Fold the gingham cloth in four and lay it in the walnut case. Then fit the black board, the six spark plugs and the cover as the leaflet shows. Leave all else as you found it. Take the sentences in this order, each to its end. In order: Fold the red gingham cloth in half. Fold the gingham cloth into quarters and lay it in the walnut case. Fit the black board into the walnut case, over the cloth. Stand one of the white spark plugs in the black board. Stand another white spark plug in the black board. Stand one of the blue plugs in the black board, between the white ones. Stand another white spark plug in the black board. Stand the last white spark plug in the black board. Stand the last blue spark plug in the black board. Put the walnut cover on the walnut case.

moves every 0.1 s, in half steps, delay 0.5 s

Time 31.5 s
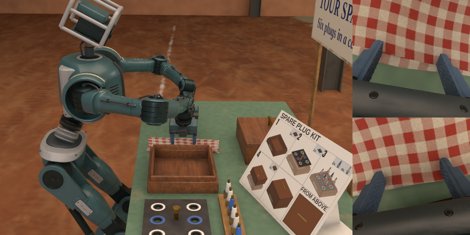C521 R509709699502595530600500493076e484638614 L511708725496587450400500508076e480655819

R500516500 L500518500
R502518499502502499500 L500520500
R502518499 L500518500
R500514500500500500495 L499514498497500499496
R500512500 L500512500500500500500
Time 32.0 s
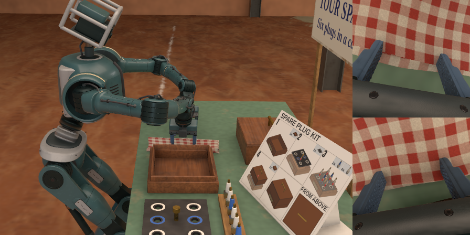C521 R509710699502595530600500493076e484639614 L511709724496587450400500508076e480656819

R500512500498500501490 L501512502502500499490
L501512502
R501512497499500498493 L501512502502500499494
hold
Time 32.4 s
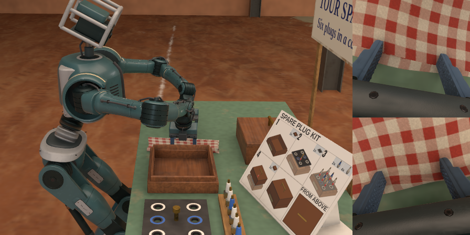C521 R509712699503595531600500492075e484640613 L511711724496586449400500507074e480657819

R501512497498500501490 L503512501502500499490
hold
R502512499499500498490 L501512502501500497490
R501512497500500500490 L501512502501500497490
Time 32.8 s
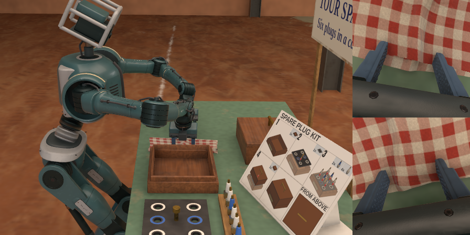C521 R509712699503595531600500493059e484640614 L511711724496586450400500508059e480658819

R503512496498500501490 L504512503502500499490
R503512496498500501490 L504512503502500499490
R501512497498500501490 L503512501502500499490
R501512497498500501490 L501512502502498499490
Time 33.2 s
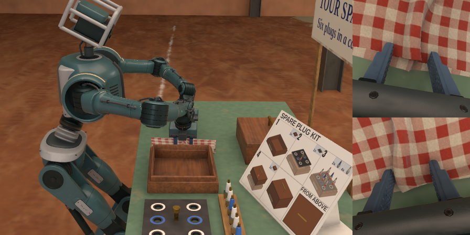C521 R509712699503595531600500492041e484640614 L511711724496586449400500508041e480658819

R501512497498500501490 L501512502502498499490
R499512498500500500490 L501512502502500499490
R502512499500500500493 L501512502503500501493
R502512499498500501494 L501512502503500501494
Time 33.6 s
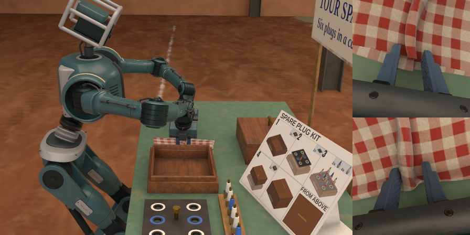C521 R509712699502595532600500493022e484641613 L511711724496586449400500508022e480658819

R501512497498500501495
R501512497498500501495
hold
hold
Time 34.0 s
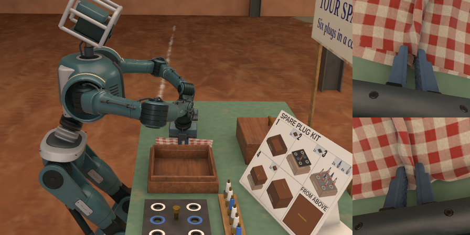C521 R509712699503595532600500493010e484641613 L511711724497586449400501507004e480658819

hold
hold
R501512497498500501490
hold
